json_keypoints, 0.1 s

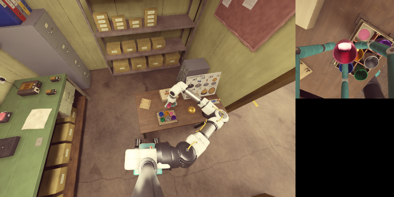R 481 -246 963, 1 0 -100, -99 -15 -1, 45, tips 0 -28 199, 25 15 199, -25 15 199. Base. Camera 47 -11 1940, 47 -1 -88, -3 -100 0
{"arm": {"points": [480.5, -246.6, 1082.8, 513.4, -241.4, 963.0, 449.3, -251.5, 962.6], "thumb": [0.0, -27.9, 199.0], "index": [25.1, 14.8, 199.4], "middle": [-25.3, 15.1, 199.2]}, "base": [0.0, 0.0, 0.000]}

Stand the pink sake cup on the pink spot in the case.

{"arm": {"points": [443.5, -286.5, 1064.2, 467.3, -279.1, 944.2, 419.1, -294.0, 944.3], "thumb": [0.0, -16.9, 196.0], "index": [10.9, 6.4, 195.0], "middle": [-11.4, 6.4, 194.9]}, "base": [0.1, -0.1, 0.000]}
